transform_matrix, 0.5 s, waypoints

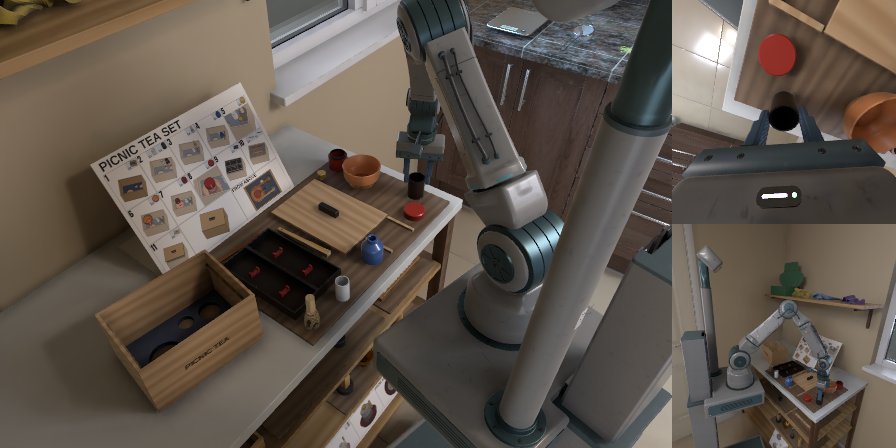R 489 -216 64, 2 0 -100, 75 66 1, 41. Base. Camera -226 583 892, 59 -44 -68, -62 -78 -3
matrix: -0.658 0.753 0.016 0.489 0.753 0.658 -0.003 -0.216 -0.013 0.010 -1.000 0.064; gripper: 0.041
base: 0.000 0.000 0.000

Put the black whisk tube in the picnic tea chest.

matrix: -0.658 0.753 0.016 0.489 0.753 0.658 -0.003 -0.202 -0.013 0.010 -1.000 0.080; gripper: 0.031
